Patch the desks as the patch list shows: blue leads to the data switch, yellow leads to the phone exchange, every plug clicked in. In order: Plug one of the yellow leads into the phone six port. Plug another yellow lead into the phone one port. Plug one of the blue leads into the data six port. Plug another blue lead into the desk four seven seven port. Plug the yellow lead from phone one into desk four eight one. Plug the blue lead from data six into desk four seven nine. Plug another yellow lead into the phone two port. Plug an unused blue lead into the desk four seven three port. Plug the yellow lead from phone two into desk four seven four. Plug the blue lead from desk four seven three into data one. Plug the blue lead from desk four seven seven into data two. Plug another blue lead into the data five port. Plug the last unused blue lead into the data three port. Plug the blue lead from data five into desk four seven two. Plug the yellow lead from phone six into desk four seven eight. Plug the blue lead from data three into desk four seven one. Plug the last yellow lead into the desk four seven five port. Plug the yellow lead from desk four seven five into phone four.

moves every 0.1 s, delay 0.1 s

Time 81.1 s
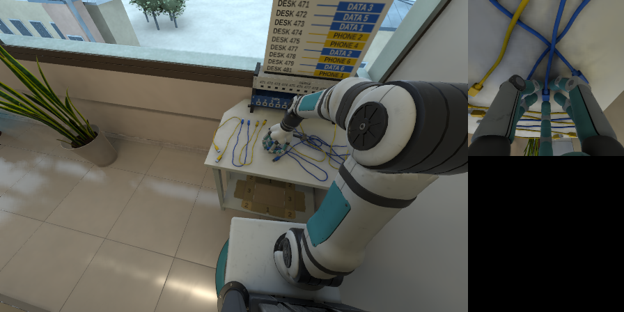C554 R548649370478598504412482456030t500479646i521493646m513518647r485521647l478493646e553533283

Rt500504501i495501500m496495500r500501500l505502500
Rt500504501i495501500m497495500l506502500
Rt500504501i496501500m497496500
Rt500498500i500499500m496495499l506502500
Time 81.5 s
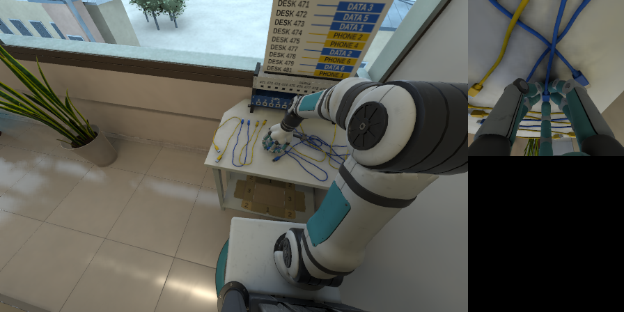C554 R548649370478597504412482456022t500484647i516495647m509512647r484522647l483495647e553533283

Ri501499500m499499499l506502500
Rl506502500
Rt500504499i494502498m496494497r503495498l505502497
Rt500511496i486505493m490486491r509488494l514505490
Rt500516492i479507487m485480485r513481489l521507484
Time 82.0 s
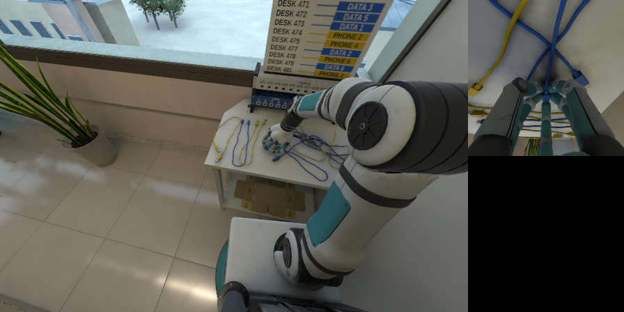C554 R548650370478597504412482456022t500484646i516495646m509511647r485522647l487495648e553533283

Rt500516491i478507486m485480484r514481488l522508484
R500501498r512483489
R500498499
R500495499
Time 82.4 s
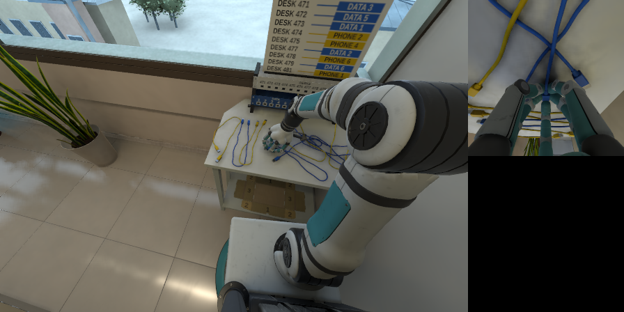C554 R548649370477597504412482456017t500486646i514496646m508510647r487518644l488495647e553533283

R501491499t500512493i482505489m487483487r510487492l519507487
R501487499t500510494i485504491m489486489r508489494l515506489
R501484499
R500483499
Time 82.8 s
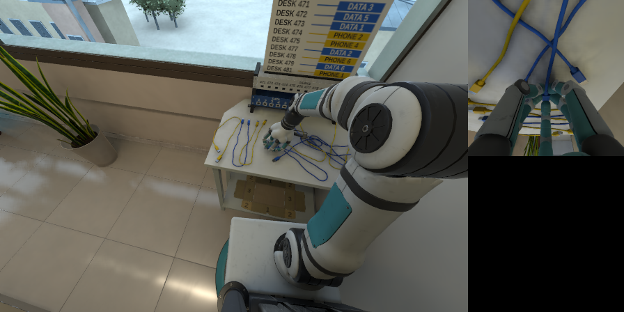C554 R548646370478597504412482456017t500486646i514496646m508510647r486518645l488496647e553532281

R500487499
R501493499
R501498499
hold
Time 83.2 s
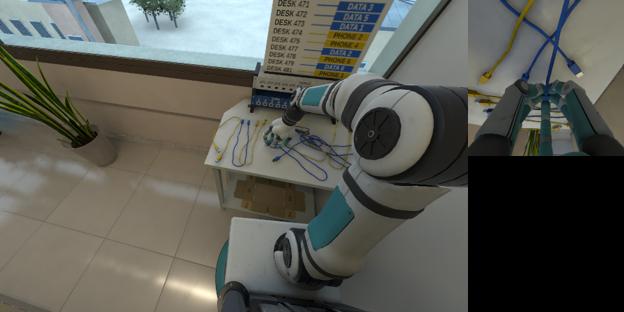C554 R548641370478597504412482456017t500486646i513496646m507510647r486518645l488496647e553531278

hold
R502493501502502500500
R506486504504505499500
R514479511506513498500
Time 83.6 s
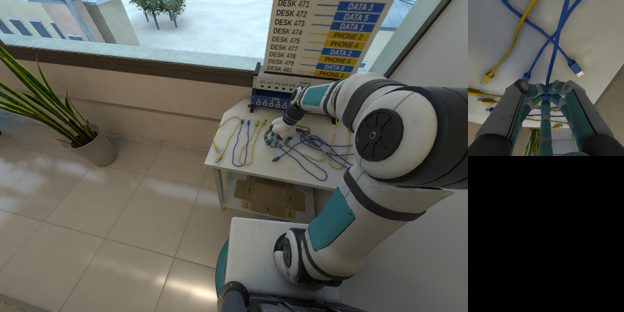C554 R549639371479597507410484459017t500486646i513496646m507510647r486518645l488496647e553531276

R523475519509523498500
R529474524510531499500t500511494i484504490m489484488r509488493l517506489
R530475526511536500500
R530476527512538502500t500512493i482505488m487483486r511486491l519507487
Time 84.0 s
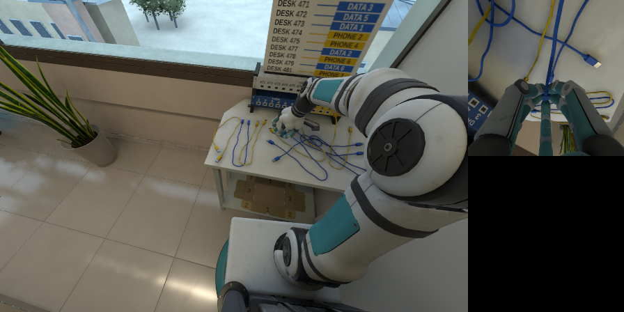C554 R558630380486596525401488491017t500486646i513496646m507510647r486518645l488496647e553530272

R529476527512538504500t500514492i480506487m486481485r512485490l521507486
R529477526513537506500i479506486m486480483r512484489l522508484
R529477526514537508500
R531476527515536510500m486480484l522507485
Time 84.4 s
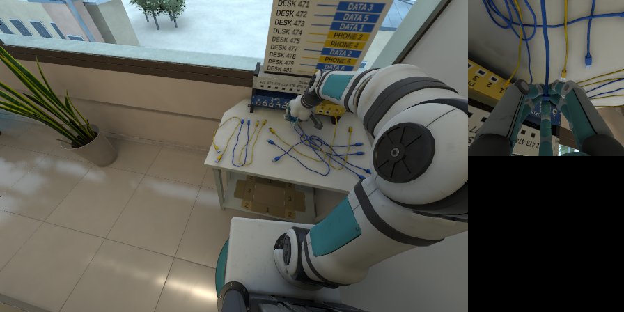C554 R571620392500589546412478542016t500486645i513497646m507510647r486518645l488496647e553530270

R531477529516534511500
R528482531515529511500
R524488531512523510500
R516495525508515508500
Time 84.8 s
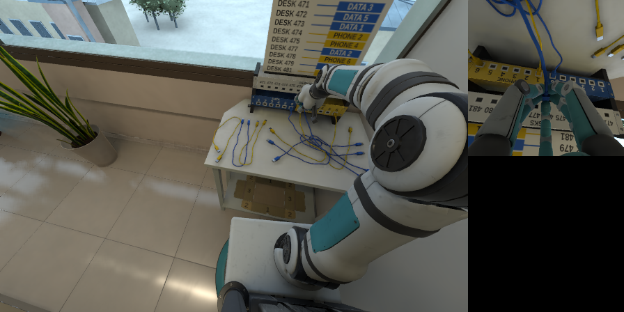C554 R584611406512578561444454569016t500486646i513497646m507510647r486518645l488496647e554530272

R508499516505509505500
R503500507t500512493i483505489m488483486r510487491l519507487
R501499502t500510495i486504492m489485490r509489494l516506490
hold
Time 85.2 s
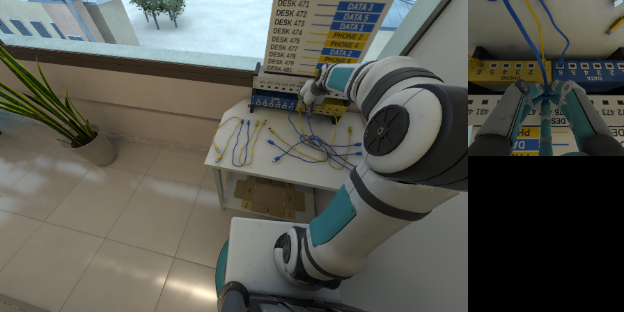C554 R587610412514575564455447572017t500486646i513496646m507510647r486518645l488496647e556531278

R501500500m489485489
Ri485504491
hold
hold
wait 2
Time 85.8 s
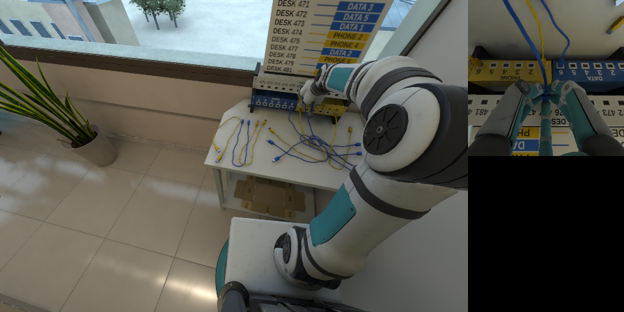C554 R587610413514575564455447572017t500486646i513496646m507510647r486518646l487496647e556532278

R501498502502501500500
R503497506503501500500
R503498508
R503499508
R502499507
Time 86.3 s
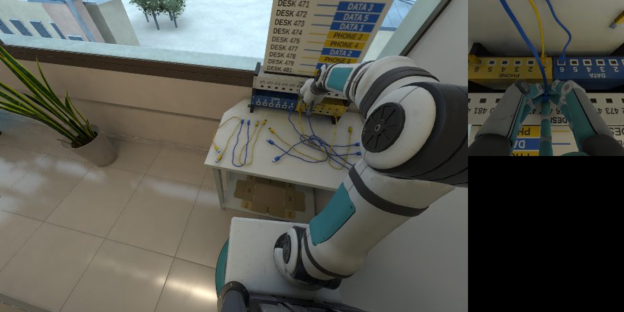C554 R588610416515574566456445571017t500486646i513496646m507510647r486518646l487496647e556532281

R502499507
R502499506502500499500
R502499505504500499500
R502499506505500499500t500512493i483505489m487483487r509487492l518507488
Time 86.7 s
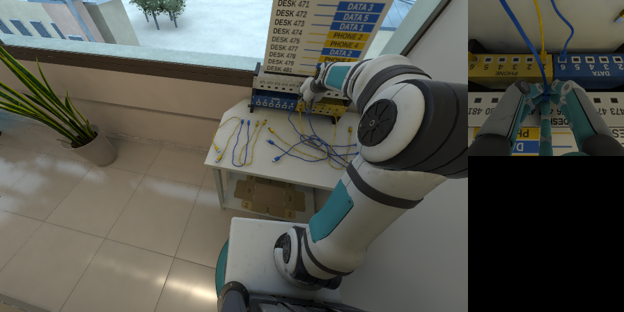C554 R589610419515573567455445571016t500486646i514496646m508510647r487518645l488495647e557533283

R502498506505500499500t500514492i480506488m486482485r511486491l520508486
R502497505504500499500t500516490i478507485m485481483r512484489l522509484
hold
hold
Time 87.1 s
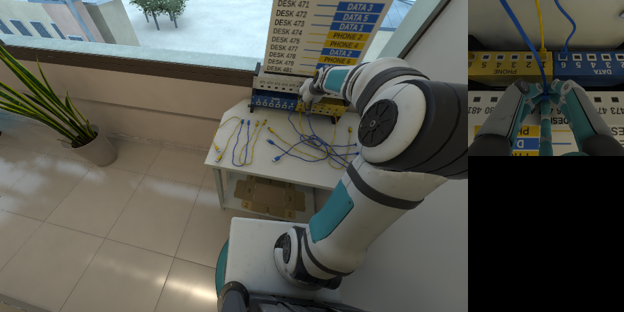C554 R589610420516569570455442568016t500485646i514495646m508509647r487517645l488495647e557533283

R502493504502500500500t500515491i480508487m485483485r511486490l521509485
R502490503503500499500t500514493i482507489m487485487r509488492l518508487
R502488502t500513494i484506490m488486489r508489493l517507489
R501487502t500512494i485506491m488487489r508490493l516507489
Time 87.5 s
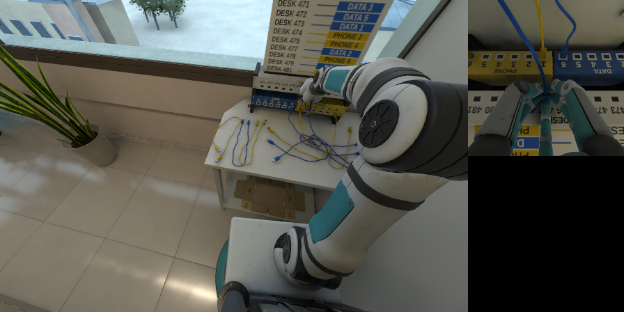C554 R589610419516569571455442567016t500485646i514494646m508509647r487517645l488494647e556532281

R502488504t500511494m489487490r506492495l515507490
R502493507t500509495i487504493r501499500
R503495509m489487490l515506491
R503495510i488504493m489487490l514506491
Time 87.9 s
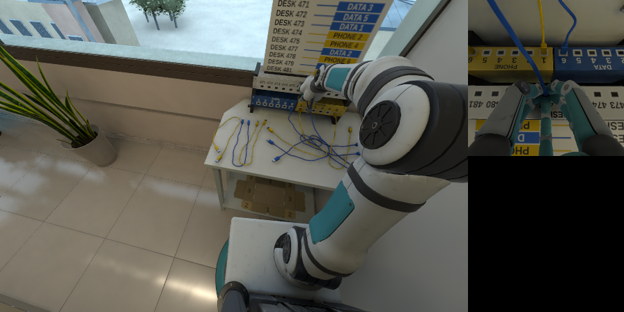C554 R589608420516569571455441567009t500486646i513496645m508509647r493509640l488495647e556532282

R503495510
R503495510
R503495510t500509495i488505493r499501500
Rt500505498i493503497m493493495r496505503l508504495
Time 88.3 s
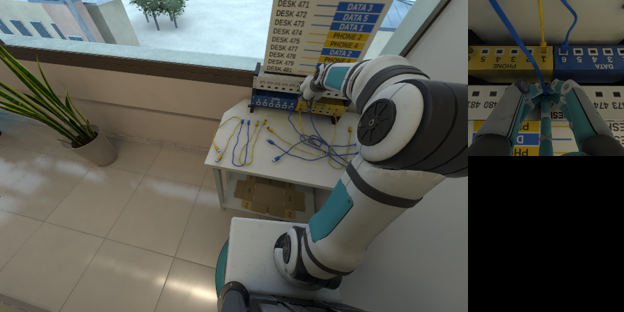C554 R589608422516569571455442568009t500485646i513495645m509509647r494509640l488494647e557533284

hold
hold
R501498504503499500500
R500500500t500504498i496503498m495497496r499502501l504504497
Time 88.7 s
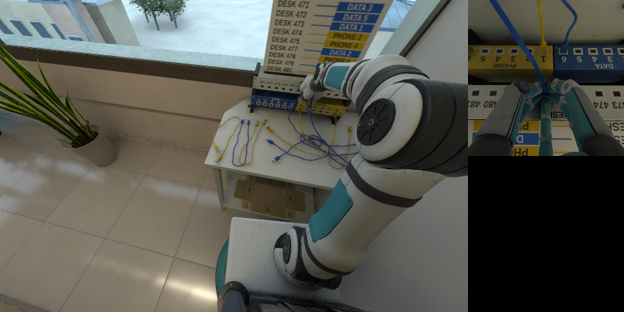C554 R589608422517569570455442568014t500484647i514494646m509508647r490513643l488493647e557533284

R500501499t500498499i502501499m500504498r498503502l497502498
R499499498t500494500i507499501m504508499r498503503l493499499
R498494493t500493501i508498502m504508500l493499500
R497488484501500499500l494499501
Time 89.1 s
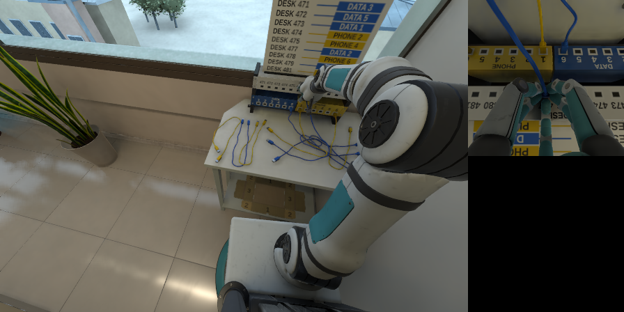C554 R589608420516568572454440566019t500483646i515495645m509512646r488516645l485494646e556533281

R495482471499498498500m502502500l497500500
R490478461497494496500t500499500i502499500m501501500r499501500l498499500
R479482458491487493500t500496500i504498500m503504500r497504500l495498500
R468491463485479491500t500495500i505498499r497505500
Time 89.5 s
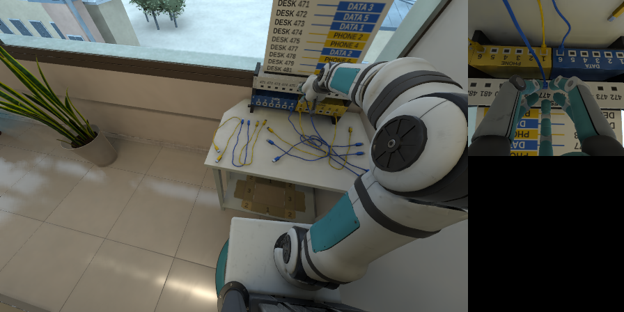C554 R586601410515568572450443565027t500478647i521493647m513517646r487517646l479493646e554530269

R457503480481472491500i504499500
R450512496479468492500
R448523506479466494500m501501500
R453532508480468496500
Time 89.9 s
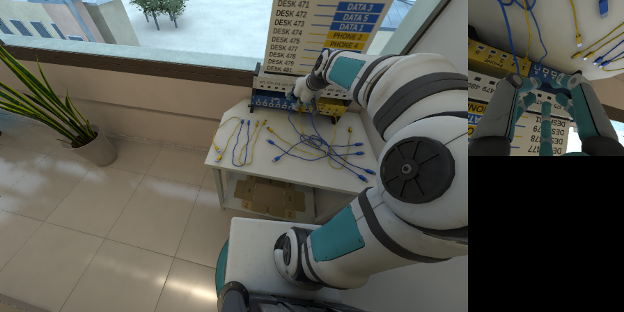C554 R568602400501583556421466552037t500473647i525492647m515521647r485522646l475492647e552529267

R468544505482478499500
R483553503485489501500
R494553501488496502500
R499547500490499502500
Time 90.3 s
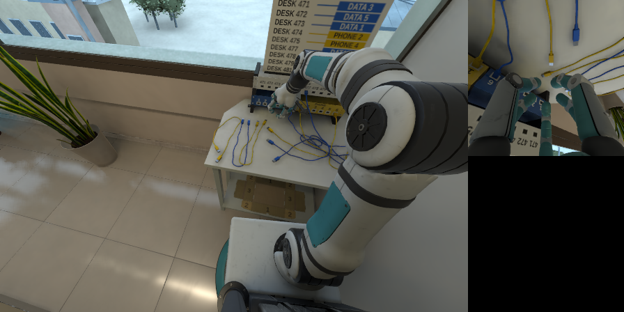C554 R553620401489595530407480530038t500473647i526492647m516522647r484522646l475492647e553533285

R501533499493500501500
R501519499496500500500
R501508499
R501503499
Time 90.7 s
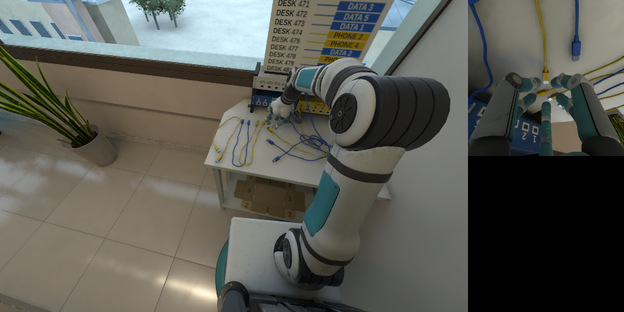C554 R553636401488597519407482531038t500473647i526492647m516522647r484522646l475492647e554538295

R501500499500500500500
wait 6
R501499499
hold
hold
R501509499
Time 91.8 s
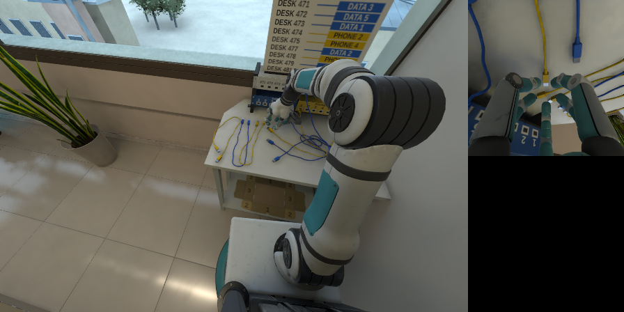C554 R553637401488597519407482531038t500473647i526492647m516522647r484522646l475492647e554538295

R501519499500499500500
R501523499
R501521499500499500500
R501516498
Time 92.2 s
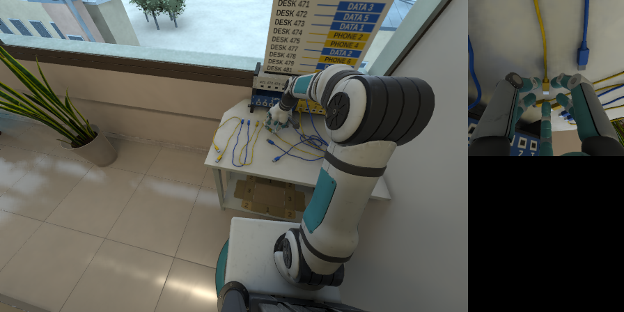C554 R553645401488598518406482530038t500473647i526492647m516522647r484522646l475492647e554539298

R501512499
R500508499
R500505499
R500504499
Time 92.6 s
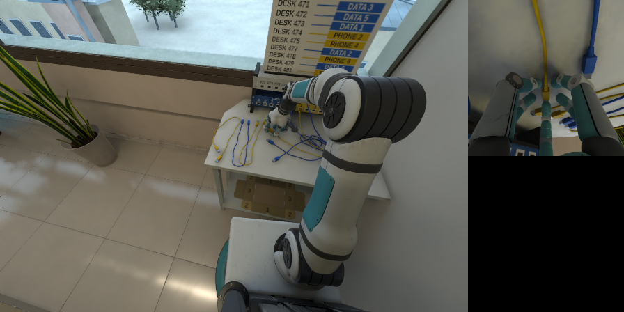C554 R553649401488598518406483530037t500474646i525492646m516522647r484522646l475492647e554540300

Rt500500501i499500500m499499500r500499500l502501500
Rt500503501i496501500m497496500r502496500l505502500
Rt500503501
Rt500503501i496501501m497496500r499500500l505502500
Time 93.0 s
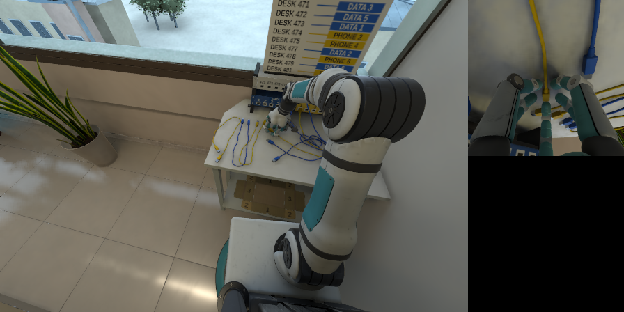C554 R553649402488598518406483530033t500477646i523493646m514520647r485522647l477493647e554540300

Rt500504501i496501501m497496500r499500500l505502500
Rt500504501i496501501m497496500l505501500
Rt500504501i496501501m497496500l506501500
Rt500504500i495501500m497496500l506502500
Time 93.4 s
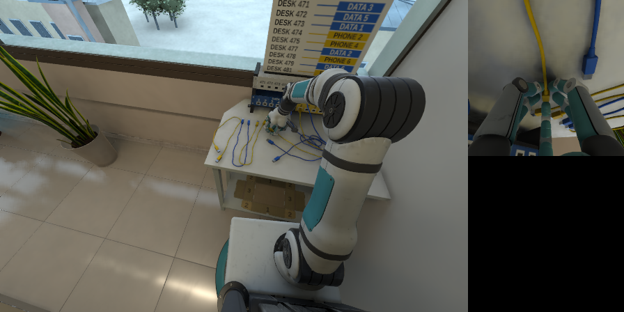C554 R553649402488597519406483530025t500484646i517495647m511515647r484522647l484495647e554540300

Rt500499500i495501500m497495500l506502500
Rm497495500l506502500
Ri500499500m496495500l501501499
Rt500504498i494502496m496495496r504495497l507503495
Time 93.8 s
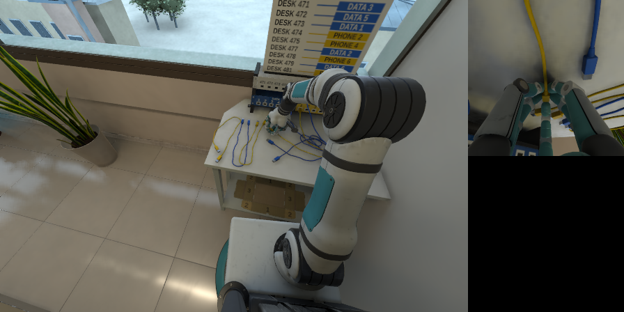C554 R553649401487597519406482530023t500483646i514496647m508511648r484522647l487495648e554540300

Rt500510495i486504491m491489490r509488493l516506489
Rt500516492i478507486m487483484r514482489l523508484
Rt500515492i478507486m486482485r514481489l524508484
R501501498t500514492r512484490l523508484
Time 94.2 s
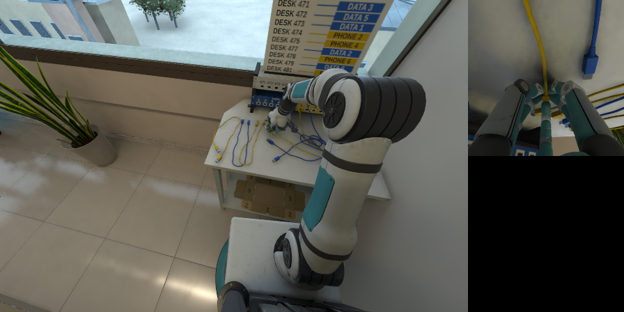C554 R553650402487597519406482530017t500486645i513496646m508510646r486519644l488495647e554540300

R501500498
R501497498
R500493498
R500488499t500511494i482505489m489485488r510486492l520507487
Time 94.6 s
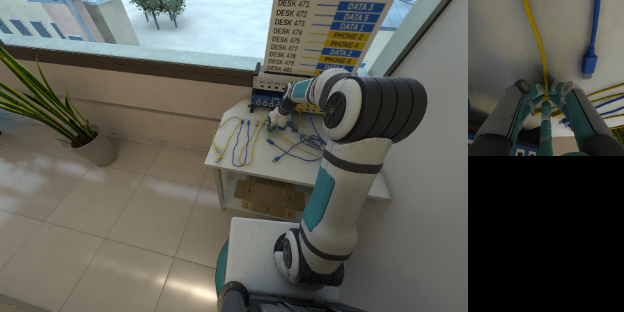C554 R553649401487597518406482530017t500487645i513497646m508510646r486519645l488496647e554540300

R501485499t500509495i485504491m491487490r508489494l517506490
R501484499
R501484499
R500489499m490487490l517506489
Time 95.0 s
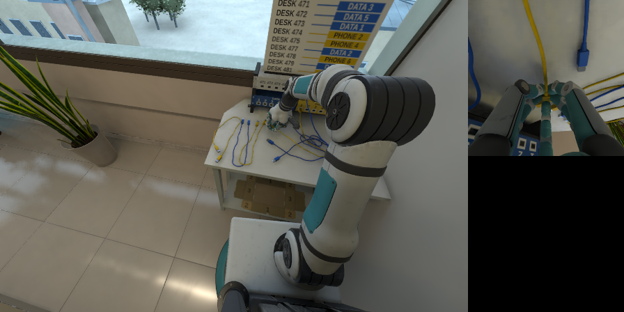C554 R553642401488598518406482530017t500487645i513497646m508511646r486520645l488496647e554539297

hold
hold
R501500500
hold
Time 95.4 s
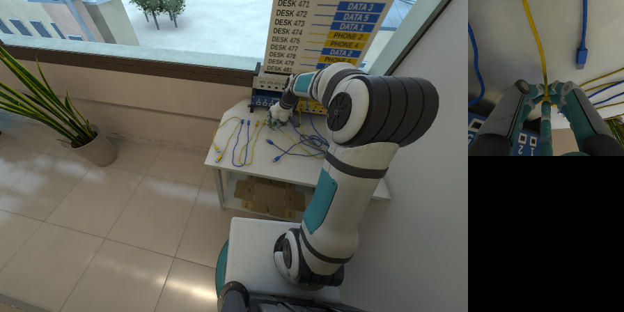C554 R553641401488598518406482530017t500487645i513497646m508511647r486520645l488496647e554539297

R501499499
R501494499501500501500
R501487499503500500500
R501475498505501500500
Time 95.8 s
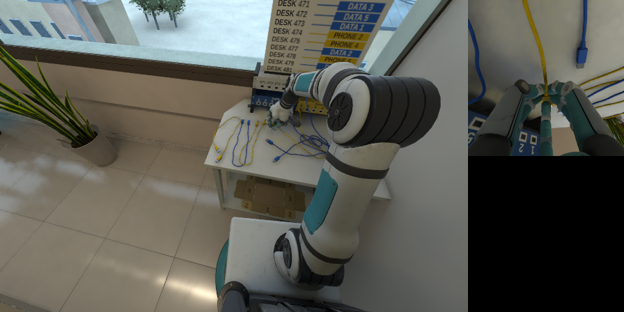C554 R553640401487597519406482530017t500487645i513497646m508511647r486520645l488496647e554538296

R500463498508503501500
R502454497511504502500
R504449496513505502500
R513453490512508502500
